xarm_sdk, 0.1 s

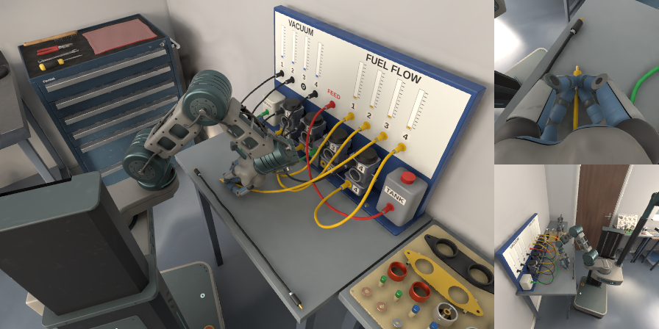R 142 -371 23, 48 53 -70, 20 -84 -50, 6, tips 0 -9 159, 10 0 160, 0 16 156, -16 0 157. Base. Camera -591 -283 800, 70 -14 -70, -26 -96 -7
arm.set_servo_cartesian([142.4, -370.7, 22.7, -144.2, -30.6, -6.6])
arm.set_gripper_position(32)
arm.move_thumb(0.0, -8.9, 159.3)
arm.move_index(10.4, 0.0, 160.4)
arm.move_middle(0.0, 16.1, 156.4)
arm.move_ring(-15.8, 0.0, 156.5)
base.move(0.0, 0.0, 0.0)

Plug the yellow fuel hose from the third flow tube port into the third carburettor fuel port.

arm.set_servo_cartesian([143.4, -370.6, 21.3, -144.1, -30.6, -6.7])
arm.set_gripper_position(0)
arm.move_thumb(0.0, 1.5, 154.1)
arm.move_index(-2.8, 0.0, 152.6)
arm.move_middle(0.0, 8.9, 153.6)
arm.move_ring(-8.7, 0.0, 153.6)
